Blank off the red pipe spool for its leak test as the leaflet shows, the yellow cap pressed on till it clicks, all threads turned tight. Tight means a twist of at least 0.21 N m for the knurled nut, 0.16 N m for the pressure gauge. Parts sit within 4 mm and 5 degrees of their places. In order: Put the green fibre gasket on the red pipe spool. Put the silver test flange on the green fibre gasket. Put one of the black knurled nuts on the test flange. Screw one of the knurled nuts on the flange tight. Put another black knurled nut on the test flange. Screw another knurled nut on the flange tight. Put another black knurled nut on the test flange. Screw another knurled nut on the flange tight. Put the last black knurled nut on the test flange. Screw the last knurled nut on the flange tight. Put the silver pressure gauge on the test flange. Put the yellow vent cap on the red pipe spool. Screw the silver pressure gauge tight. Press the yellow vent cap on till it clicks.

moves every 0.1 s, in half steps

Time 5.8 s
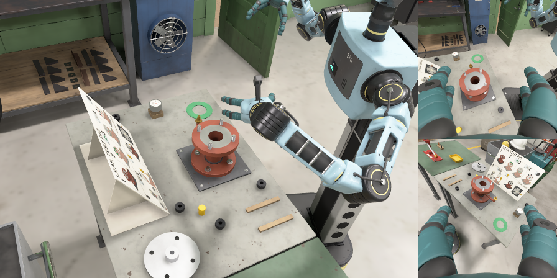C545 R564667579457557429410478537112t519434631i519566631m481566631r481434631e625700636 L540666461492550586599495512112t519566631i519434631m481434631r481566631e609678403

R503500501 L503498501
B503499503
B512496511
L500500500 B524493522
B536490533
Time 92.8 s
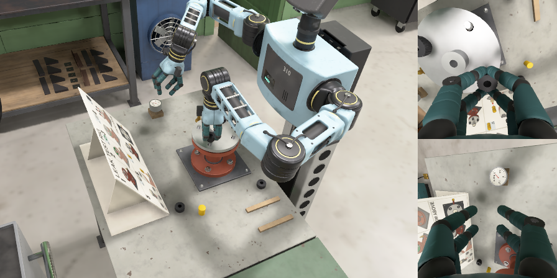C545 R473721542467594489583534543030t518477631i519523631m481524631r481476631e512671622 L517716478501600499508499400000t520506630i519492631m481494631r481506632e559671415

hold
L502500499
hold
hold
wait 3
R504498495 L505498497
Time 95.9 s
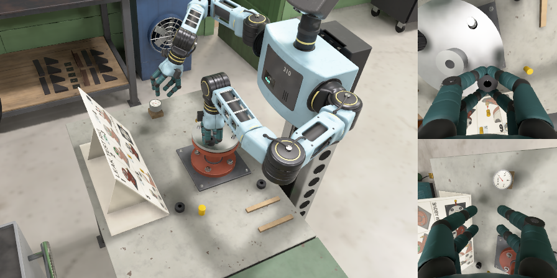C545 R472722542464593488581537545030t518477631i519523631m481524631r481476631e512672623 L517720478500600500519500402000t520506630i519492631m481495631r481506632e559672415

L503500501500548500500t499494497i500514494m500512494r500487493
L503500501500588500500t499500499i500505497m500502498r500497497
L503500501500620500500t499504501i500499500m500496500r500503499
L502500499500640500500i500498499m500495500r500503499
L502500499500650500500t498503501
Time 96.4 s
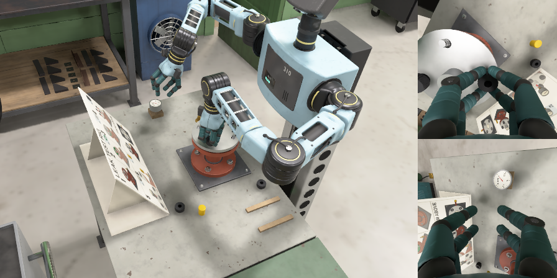C545 R472722543464593488581537545030t518477631i519523631m481524631r481476631e512672623 L517720478500600500451500413003t520508631i519490631m481492631r481510631e559673415

L502500499500652500500t498503501m500496501r500502500
L502500499500652500500m500496501
L503498501500652500500r500501500
L503498501500652500500t499502500
L503498501500654500500
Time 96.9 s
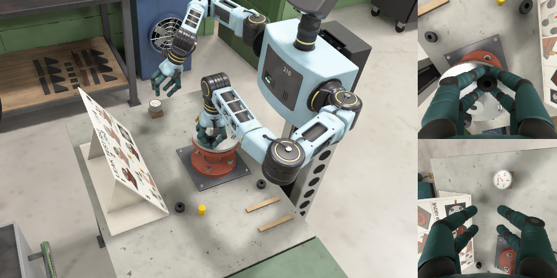C545 R472722542464593488581537545030t518477631i519523631m481524631r481476631e512672623 L517720478500600500400500501006t518511631i519489631m481489631r481511631e559673415

L503500501501654502500i500501500
L503500501501654502500m500499500r500499500
L504500500500652500500t500497499i500505498m500505498r500496498
L504498500500652500500t500493497i500511495m500511495r500489495
L504498500500652500500t500489495i500517492m500517492r500484492
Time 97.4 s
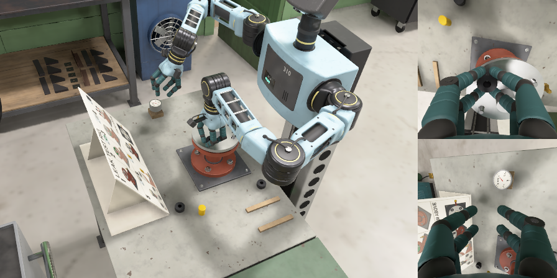C545 R472722543464593488581537545030t518477631i519523631m481524631r481476631e512672623 L517721478500600500453500588004t519510630i519490631m481491630r481509630e559673415

L503498501500654500500t500489495
L503498501500654500500m500515493r500486493
L503498501500654500500
L503498501500652500500t499493497i500514493m500513494r500487494
L503498501500652500500t499494498i500513494r500488495
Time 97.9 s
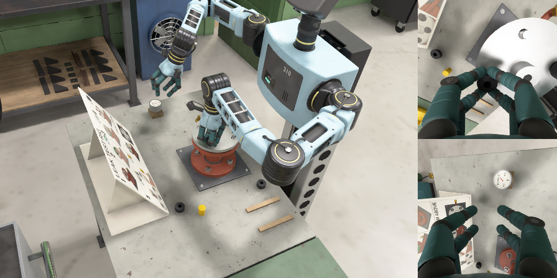C545 R472722542464593488581537545030t518477631i519523631m481524631r481476631e512672623 L517721478500600499556500583000t519507629i519491630m481492630r481508630e559673415

L503498501500652500500t499495498i500512494m500511495r500489495
L503498501502654499500i500511495
L503498501502654499500t499496498i500510496m500510496r500491496
L503498501500654500500i500509497m500508497r500492497
L503498501500652500500t499497499i500508497r500493497
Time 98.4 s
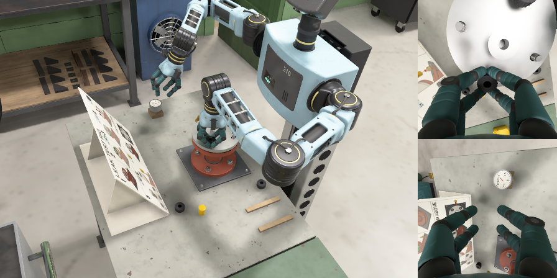C545 R472722542464593488581537545030t518477631i519523631m481524631r481476631e513672623 L517721478500600500600500501000t519507630i519491630m481492630r481508630e559674415

L503498501500652500500m500507497
L503498501500646500500t499498499i500507497m500506497r500494497
L503498501500606500500t499498499i500506497m500505498r500495498
L503498501500560500500i500505498m500504498r500496498
hold
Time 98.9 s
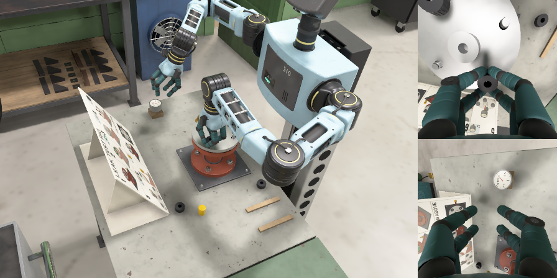C545 R472722543464593488581537545030t518477631i519523631m481524631r481476631e513672623 L517721478500600500564500423001t519508630i519491631m481492630r481509630e559674415

Lt499499500i500503499m500503499r500496499
Li500504499
Lt499498500m500504499
L503498501500496500500t499499500i500503499m500503499r500497499
L503498501500490500500t499503500i500498499m500498500r500501500
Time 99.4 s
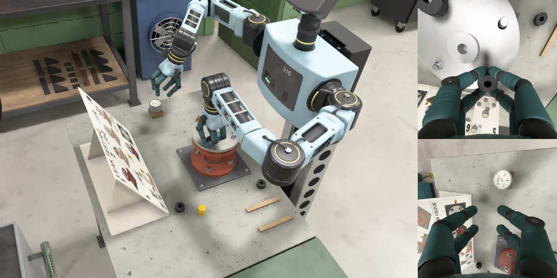C545 R472722543464593488581537545030t518477631i519523631m481524631r481476631e513672623 L517721478500600500564500423002t519509631i519491631m481492631r481509631e559674415

L503498501500460500500t499508500i500493500m500493500r500507500
L503498501500416500500t500509500i500491500m500491500r500508500e502494496
L504498500500376500500t500508501i500491501m500491501r500509501
L504500500500352500500r500507500
L503500498500344500500t500501500i500498500m500498500r500503500
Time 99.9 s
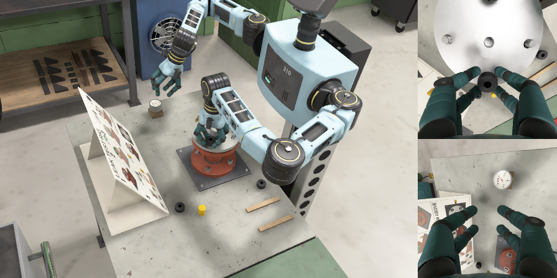C545 R472722543464593488581537545030t518477631i519523631m481524631r481476631e513672623 L517721478500600500598499481022t519519631i519481631m481482631r481519631e559673415

L503500498501342502500r500501500
L502498499501340502500t500499500i500501500r500499500
L502498499500340500500
L502498499500340500500
L504500500500342500500
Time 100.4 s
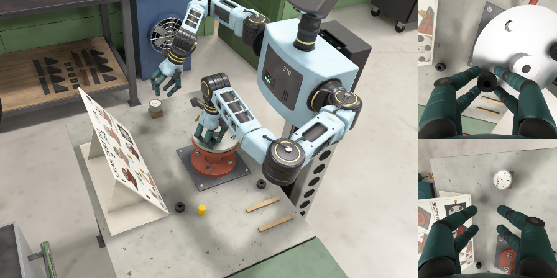C545 R472722543464593488581537545030t518477631i519523631m481524631r481476631e512672623 L517720478500600500560500580020t519518631i519482631m481482631r481518631e559673415

L504500500500342500500
L504500500500342500500
L503500498500340500500
L502498499500340500500e498492501
L502498499500340500500
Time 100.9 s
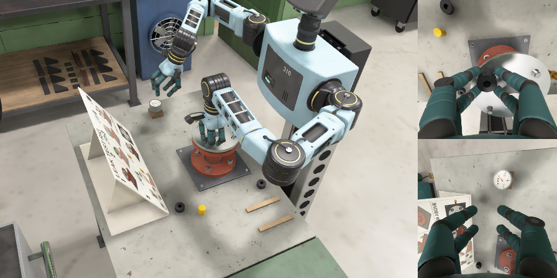C545 R472722543464593488581537545030t518477631i519523631m481524631r481476631e512672623 L517721478500600500454500589020t519518631i519482631m481482631r481518631e559673415

L502498499500342500500
L504498500500342500500
L504500500500342500500
L504500500500340500500
L502500499500340500500
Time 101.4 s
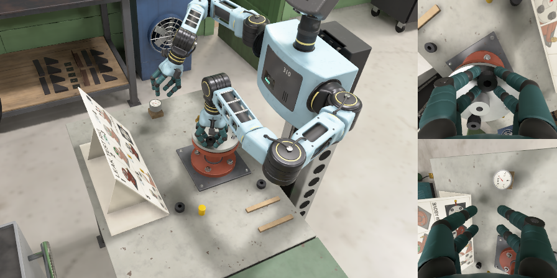C545 R472722543464593488581537545030t518477631i519523631m481524631r481476631e512672623 L517721478500600500400500497020t519518631i519482631m481482631r481518631e560673415

L502498499499340498500
L502498499499342498500
L503498501500342500500
L504500500500342500500
L503500498500340500500
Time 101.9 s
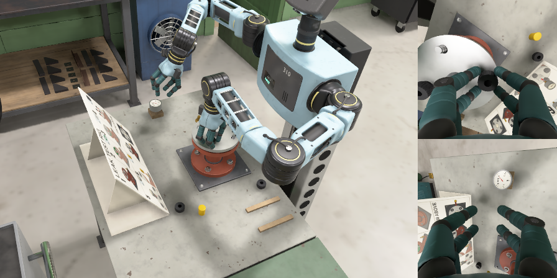C545 R472722543464593488581537545030t518477631i519523631m481524631r481476631e512672623 L517720478500600500458500409020t519518631i519482631m481482631r481518631e559673415

L503500498500340500500
L502500499500368500500
L502500499501416502500
hold
hold
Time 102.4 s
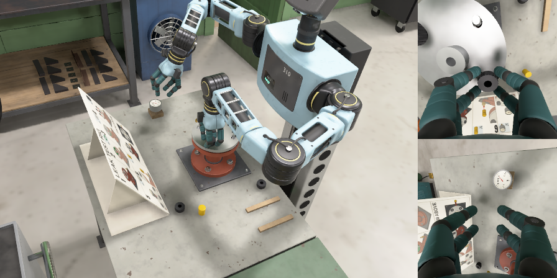C545 R472722543464593488581537545030t518477631i519523631m481524631r481476631e512672623 L517721478500600500527500404020t519518631i519482631m481482631r481518631e559673415

L504498500
hold
L503498501500500500500
Lt500495500i500505500m500504500r500496500
L502500499500504500500
L503500498500512500500t500495500i500505500m500504500r500496500
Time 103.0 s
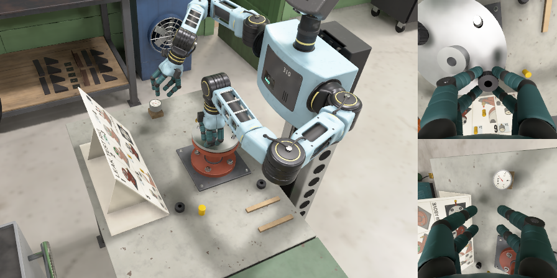C545 R472722543464593488581537545030t518477631i519523631m481524631r481476631e512672623 L517721478500600500527500404012t519514631i519486631m481485631r481515631e559673415

L503500498500530500500t500496500i500505500m500505500r500496500
L503498498500552500500t500499500r500496500
L503498501500588500500t500498499i500503499m500501499r500498499
L502500499500620500500t500496498i500508496m500505498r500493497
L503500501500642500500t500491496i500514494m500511495r500487495
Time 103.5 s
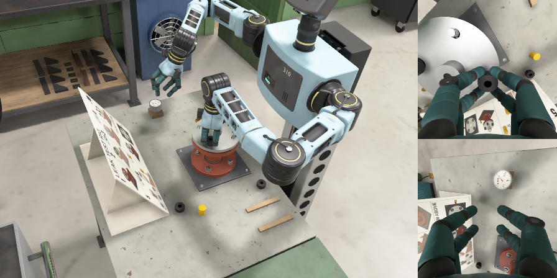C545 R472722543464593488581537545030t518477631i519523631m481524631r481476631e512672623 L517721478500600500475500403004t519510630i519490630m481489630r481512630e559673415

L502500499500650500500t500489496i500517493m500515494r500484494
L502498499500654500500t499489495i500516492m500515493r500485493
L502498499500654500500t499491496
L502498499500654500500i500515493m500512494r500487494
L502498499500654500500t499493497i500514494m500511495r500488495
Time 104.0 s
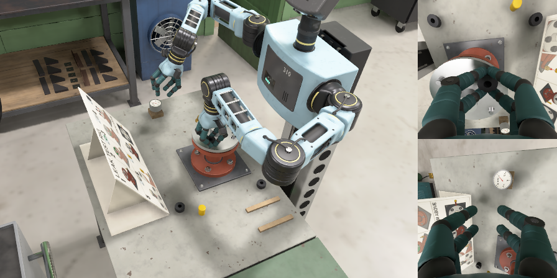C545 R472722543464593488581537545030t518477631i519523631m481524631r481476631e512672623 L517721478501600500403501476000t519507629i519492630m481493629r481508629e559673415

L502498499501654502500i500513494r500489495
L502498499501654502500m500510495
L503498501501654502500t499494498i500512495m500510496r500490496
L503498501500656500500m500509496r500491496e500496500
L503498501500656500500t499495498i500511495m500508496
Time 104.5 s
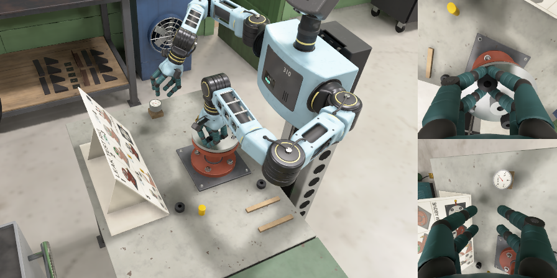C545 R472722542464593488581537545030t518477631i519523631m481524631r481476631e512672623 L517721478500600500426500567000t519507630i519492630m481492629r481508630e559674415

L503498501500654500500t499496498i500510496m500507497r500493497
L503498501501654502500t499497499i500508497m500505498r500495498
L503498501503654501500t499498499i500506497m500504498r500496498
L503498501502654499500i500506498m500503499r500497499
L503498501500654500500t499499499i500505498m500503499r500497499
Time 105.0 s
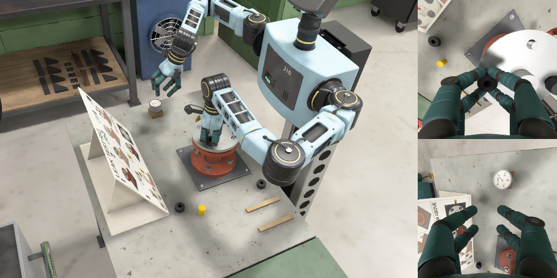C545 R472722542464593488581537545030t518477631i519523631m481524631r481476631e512671623 L517721478500600500535500594000t519507630i519491631m481492630r481509630e559673415

L503498501500654500500m500502499
L503498501500656500500t499499500i500505498r500497499
L503498501500656500500t499497499i500506497m500504498r500496498
L503498501500654500500t499496499i500508497m500506498r500494498
L503498501502654499500
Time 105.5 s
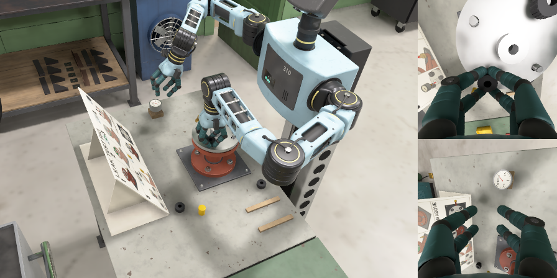C545 R472722542464593488581537545030t518477631i519523631m481524631r481476631e513671623 L517721478500600500599500513000t519508630i519491630m481492630r481509630e559673415

L503498501502654499500t499497499i500507497m500505498r500495498
L503498501502654499500t499498499i500505498m500503499r500496498
L503500501501646502500t499499499i500504498m500502499r500498499
L503498501500606500500t499500500i500502499m500501500r500499499
L504498500500560500500m500500501r500499500
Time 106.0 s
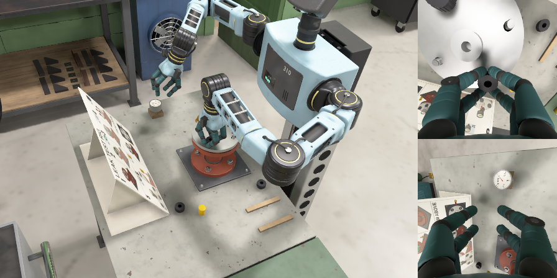C545 R472722543464593488581537545030t518477631i519523631m481524631r481476631e513671623 L517721478500600500571500429001t519508630i519491631m481492630r481510630e559674415

Lt499499500i500503499m500501500r500497499
Lt499498499i500504498m500502499
Lt499499499i500503499m500501499r500498499
hold
L504498500500496500500t499500500i500501500m500499500r500499500
L504498500500490500500t499504500i500497500m500496500r500503500
L503498501500462500500t499508501i500493500m500492501r500507501
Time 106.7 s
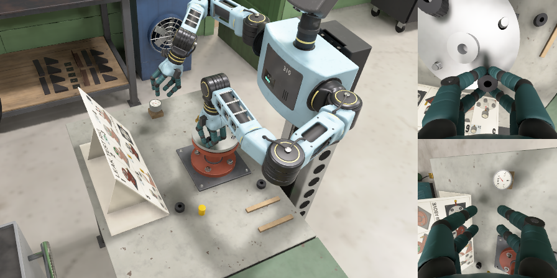C545 R472722543464593488581537545030t518477631i519523631m481524631r481476631e513671623 L517721478501600500565500424003t519509630i519491631m481491630r481510630e559673415

L503498501500416500500t500509501i500492500m500492501r500508501
L503500501500376500500t500507501i500492500m500492501r500507501
L503500498500352500500r500505500
L503500498498344501500t500501500i500498500m500498500r500502500
L503500498498342501500e502494496
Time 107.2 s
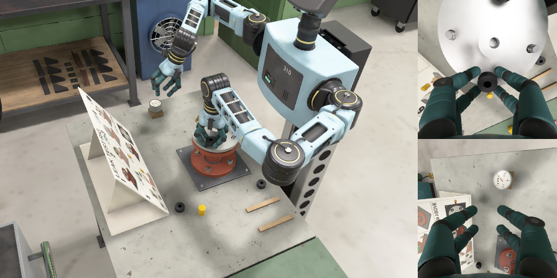C545 R472722543464593488581537545030t518477631i519523631m481524631r481476631e512671623 L517721478501600500598499481021t519518631i519482631m481482631r481518631e559674415

L502500499498340501500m500501500r500499500
L502498499500340500500
L502498499500340500500
L503498498500342500500
L504500500500342500500
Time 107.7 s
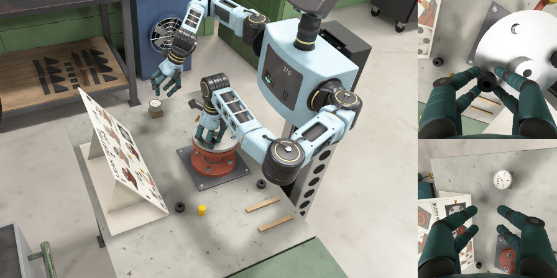C545 R472722543464593488581537545030t518477631i519523631m481524631r481476631e512672623 L517721478501600500551500586021t519518631i519482631m481482631r481518631e559673415

L504498500498340501500
L503498501498340501500
L502498499498340501500
L502500499500342500500
L503500498500342500500
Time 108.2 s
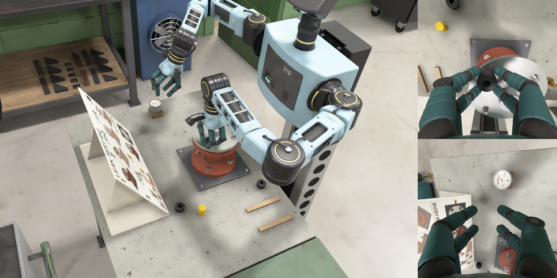C545 R472722543464593488581537545030t518477631i519523631m481524631r481476631e512671623 L517721478500600500444500583021t519518631i519482631m481482631r481518631e559673415

L504500500500342500500
L504500500500340500500
L503500501500340500500e498492501
L502500499500340500500
L502498499499342498500
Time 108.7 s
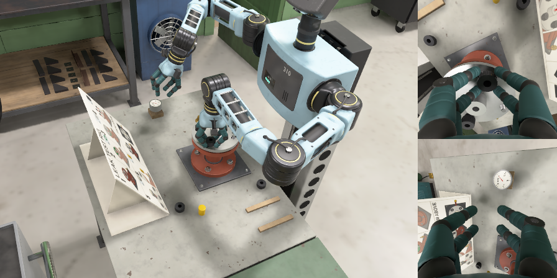C545 R472722543464593488581537545030t518477631i519523631m481524631r481476631e512672623 L517721478500600500401500486021t519518631i519482631m481482631r481518631e559673415

L503498498499342498500
L503498498499342498500
L503500498500340500500
L502498499500340500500
L503500501500340500500
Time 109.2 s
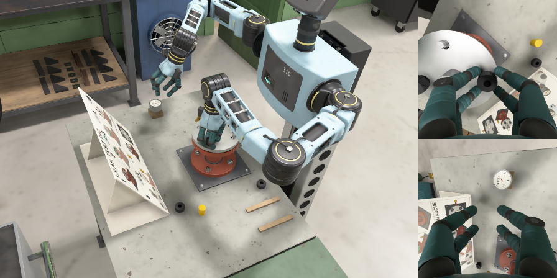C545 R472722543464593488581537545030t518477631i519523631m481524631r481476631e512672623 L517721478500600500469500405021t519518631i519482631m481482631r481518631e559673415

L503498501500368500500
L503500501500416500500
L503500498500460500500
L503500498
hold
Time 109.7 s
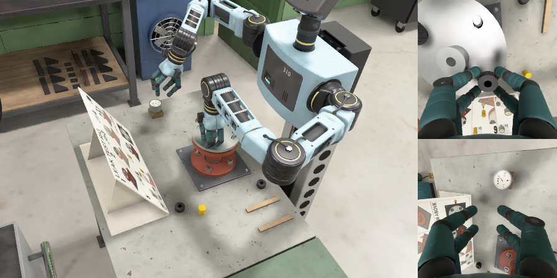C545 R472722543464593488581537545030t518477631i519523631m481524631r481476631e512672623 L517721478500600500528500404021t519518631i519482631m481482631r481518631e559673415

hold
L503498501500506500500t500495500i500504500m500505500r500495500
L503498501500512500500
L502498499500530500500t500495500i500504500m500505500r500495500
L502500499500554500500t500495500i500504500m500505500r500495500
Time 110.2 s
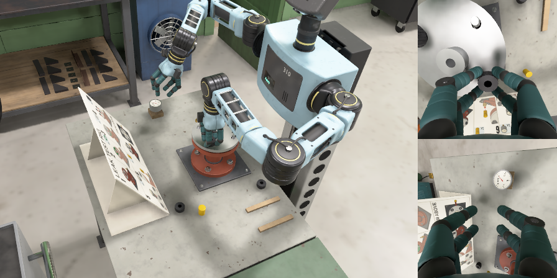C545 R472722543464593488581537545030t518477631i519523631m481524631r481476631e512672623 L517721478501600500525500403014t519514631i519485631m481486631r481514631e559673415

L503500498500590500500i500504500r500499500
L504500500501620502500t500499500i500501500m500501500r500498499
L503500501501642502500t500495498i500508497m500508497r500490496
L503500501501650502500t500491496i500514494m500514494r500484493
L502498499500654500500t500490496i500515494m500515493r500483493
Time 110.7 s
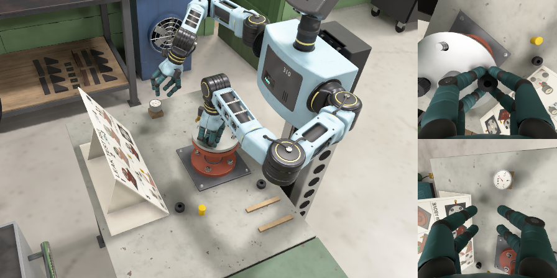C545 R472722543464593488581537545030t518477631i519523631m481524631r481476631e512672623 L517721478500600500446500416003t519508630i519490630m481492630r481509630e559673415

L502498499500654500500i500512495m500512494r500487494
L502498499500654500500t499494497i500510496m500510495r500489495
L503498501501654502500t499496498i500508497m500508497r500492497
L503498501501654502500t499498499i500505498m500506498r500494498
L502498499501654502500i500504498m500504498r500495498
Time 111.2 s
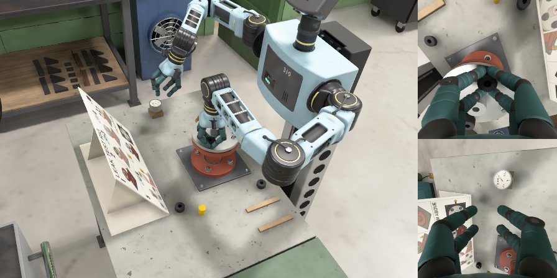C545 R472722543464593488581537545030t518477631i519523631m481524631r481476631e512672623 L517721478501600500400501508001t520507630i519490630m481493630r481508630e559674415

L502498499501654502500t499499500i500504499r500496499
L502498499500654500500i500503499m500503499r500497499
L502498499500656500500t499499500
L502498499500656500500t499500500i500502499m500502499
L502498499501654502500i500502500m500502499r500498500e502496499
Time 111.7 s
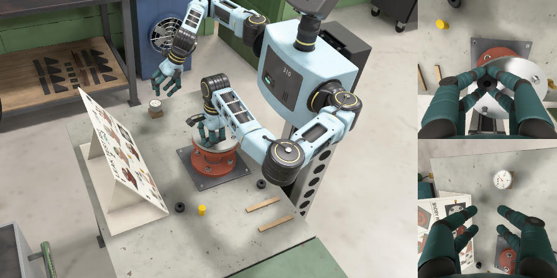C545 R472722543464593488581537545030t518477631i519523631m481524631r481476631e512672623 L517721478501600500461501592003t520508630i519489630m481492631r481508630e559674415

L502498499501654502500i500501500m500501500r500499500
L502500499501654502500t499501500
L503500501500654500500m500501500r500500499
L503500501500654500500
L503500501500654500500i500501500m500500499
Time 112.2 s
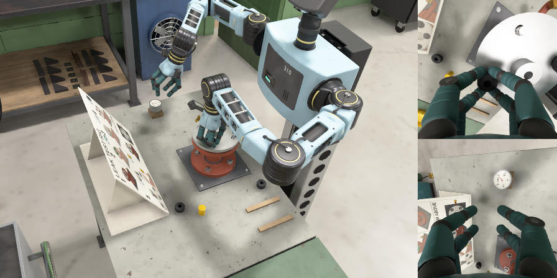C545 R472722542464593488581537545030t518477631i519523631m481524631r481476631e512671623 L517721478500600500563500578004t519509631i519489631m481491631r481509630e559673415

L503498501502656499500i500499500
L503498501502656499500t499500500i500501500m500501500r500499500
L503498501500654500500t499498499i500503499m500503499r500496499
L503498501500654500500t499497499i500505498m500505498r500494498
L503498501500654500500r500495498
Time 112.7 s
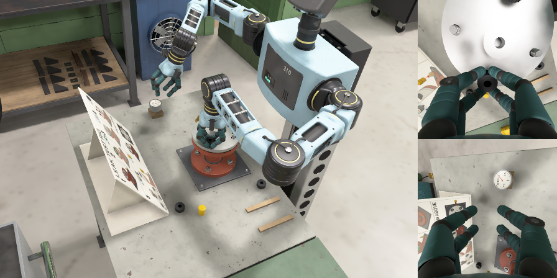C545 R472722542464593488581537545030t518477631i519523631m481524631r481476631e512671623 L517721478500600500598500480003t519509630i519490630m481492631r481509630e559673415

L503498501500646500500i500503499m500504499r500496499
L503498501500606500500t499499500m500503499r500497499
L503498501500560500500i500502499m500502499r500498499
Lt499500500i500501500m500501500
Lr500499500
